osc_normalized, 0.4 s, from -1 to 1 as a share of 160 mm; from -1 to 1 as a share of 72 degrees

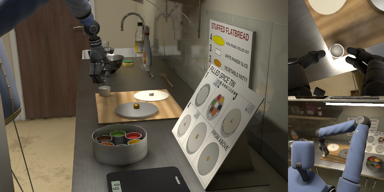R 546 306 99, 14 15 -98, -20 -96 -17, 60, tips 0 -42 168, 15 40 169, -15 40 169. Base. Camera 984 -1383 560, -13 94 -30, 99 13 -1

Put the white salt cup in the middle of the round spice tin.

[-0.008, 0.022, -0.045, 0.000, 0.000, 0.000, 0.22, 0.000, 0.000, 0.000, 0.000, 0.000, 0.000, 0.000, 0.000, 0.000, 0.000, 0.000, 0.000]
